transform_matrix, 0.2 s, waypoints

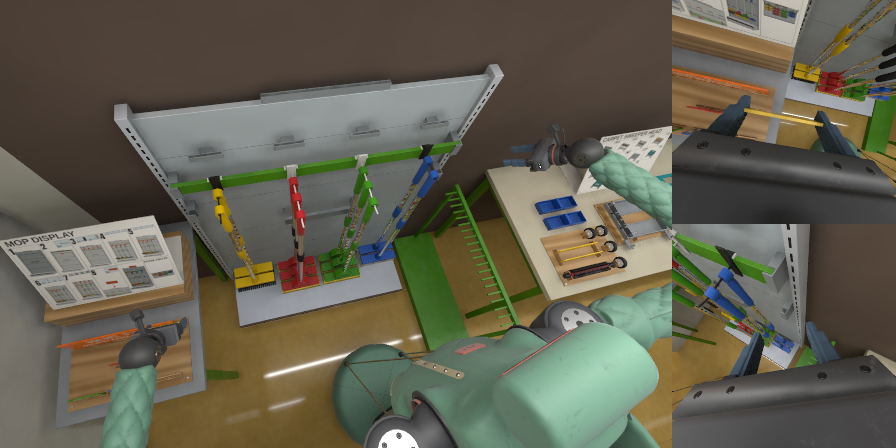R 563 -587 472, 65 30 -70, 43 -90 0, 60. L 613 631 276, 45 -12 -88, -26 -97 0, 89. Base. Camera 295 339 1355, 32 -27 -91, -48 -87 9
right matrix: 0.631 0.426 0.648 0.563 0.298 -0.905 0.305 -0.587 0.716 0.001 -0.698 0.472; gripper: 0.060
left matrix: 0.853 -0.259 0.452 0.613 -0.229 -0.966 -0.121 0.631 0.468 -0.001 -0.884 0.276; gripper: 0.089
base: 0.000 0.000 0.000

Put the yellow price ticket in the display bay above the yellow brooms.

right matrix: 0.632 0.426 0.648 0.564 0.298 -0.905 0.305 -0.587 0.716 0.000 -0.698 0.472
left matrix: 0.853 -0.260 0.452 0.639 -0.232 -0.966 -0.118 0.600 0.467 -0.005 -0.884 0.318; gripper: 0.079
